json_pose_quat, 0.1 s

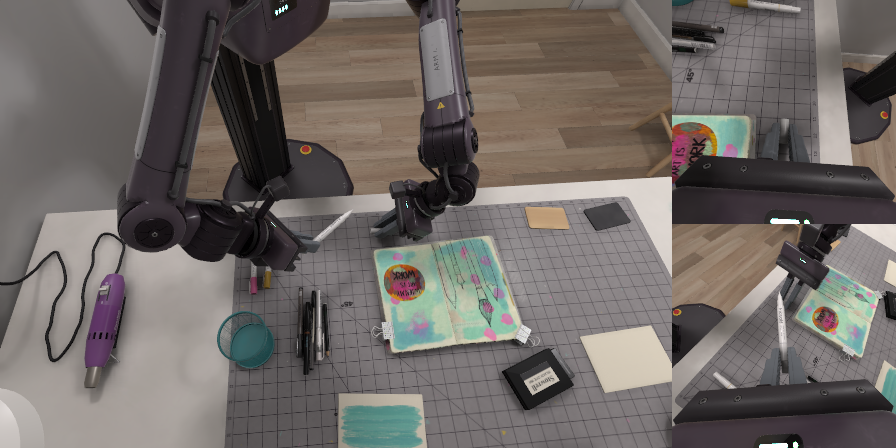R 446 -313 128, 26 58 -77, 96 -14 22, 10. L 503 -152 18, -40 -38 -83, -68 73 0, 12. Camera 656 -494 718, -30 36 -88, 76 65 1
{"right": {"position": [0.446, -0.313, 0.128], "rotation": [0.130, -0.688, -0.641, -0.313], "gripper": 0.010}, "left": {"position": [0.503, -0.152, 0.018], "rotation": [0.267, 0.351, -0.891, 0.106], "gripper": 0.012}}

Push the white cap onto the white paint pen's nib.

{"right": {"position": [0.444, -0.315, 0.132], "rotation": [0.140, -0.698, -0.632, -0.306], "gripper": 0.000}, "left": {"position": [0.502, -0.153, 0.028], "rotation": [0.268, 0.350, -0.891, 0.106], "gripper": 0.000}}
